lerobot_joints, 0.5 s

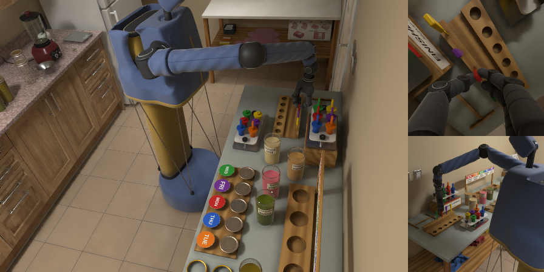R joints 105 -2 -116 81 -67 26 19, 750 189 122, -13 -1 -99, -89 44 12, 5, tips 0 -11 176, 15 12 178, -15 22 178. Torso joints 697. Base. Camera 1188 -1379 1397, -44 59 -68, 86 50 -11
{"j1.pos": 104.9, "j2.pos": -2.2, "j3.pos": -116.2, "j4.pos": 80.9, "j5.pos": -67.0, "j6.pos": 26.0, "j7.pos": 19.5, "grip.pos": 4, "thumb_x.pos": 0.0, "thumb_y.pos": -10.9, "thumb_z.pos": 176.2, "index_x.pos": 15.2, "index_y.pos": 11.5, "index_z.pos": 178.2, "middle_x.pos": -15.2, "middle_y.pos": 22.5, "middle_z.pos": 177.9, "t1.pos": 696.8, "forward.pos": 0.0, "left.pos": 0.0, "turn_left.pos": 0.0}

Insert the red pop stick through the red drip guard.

{"j1.pos": 105.9, "j2.pos": -2.0, "j3.pos": -115.5, "j4.pos": 81.3, "j5.pos": -67.8, "j6.pos": 26.7, "j7.pos": 19.4, "grip.pos": 0, "thumb_x.pos": 0.0, "thumb_y.pos": 1.7, "thumb_z.pos": 170.9, "index_x.pos": 15.2, "index_y.pos": -3.8, "index_z.pos": 171.1, "middle_x.pos": -15.2, "middle_y.pos": 22.7, "middle_z.pos": 178.0, "t1.pos": 697.0, "forward.pos": 0.0, "left.pos": 0.0, "turn_left.pos": 0.0}
